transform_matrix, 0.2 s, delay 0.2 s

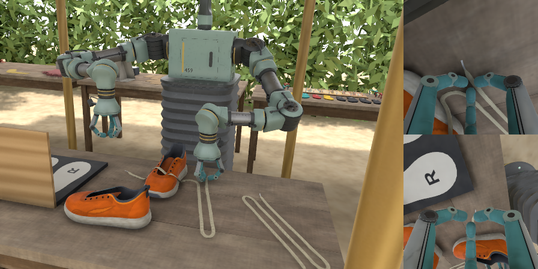R 420 -263 122, 0 0 -100, -64 77 0, 14, tips 0 -16 133, 13 7 133, -13 8 133. L 413 113 -1, 0 0 -100, -15 99 0, 14, tips 0 15 133, 13 -7 133, -13 -7 132. Base. Camera 1478 313 535, -93 -19 -32, -22 97 5
right matrix: -0.769 -0.639 0.000 0.420 -0.639 0.769 0.000 -0.263 0.000 0.000 -1.000 0.122; gripper: 0.014; thumb: 0.000 -0.016 0.133; index: 0.013 0.007 0.133; middle: -0.013 0.008 0.133
left matrix: -0.989 -0.146 -0.004 0.413 -0.146 0.989 -0.001 0.113 0.005 0.000 -1.000 -0.001; gripper: 0.014; thumb: 0.000 0.015 0.133; index: 0.013 -0.007 0.133; middle: -0.013 -0.007 0.132
base: 0.000 0.000 0.000

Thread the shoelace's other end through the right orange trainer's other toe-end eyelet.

right thumb: 0.000 -0.015 0.133; index: 0.013 0.008 0.133
left matrix: -0.989 -0.146 -0.003 0.413 -0.146 0.989 -0.001 0.113 0.003 -0.001 -1.000 -0.007; gripper: 0.013; thumb: 0.000 0.015 0.132; index: 0.013 -0.007 0.132
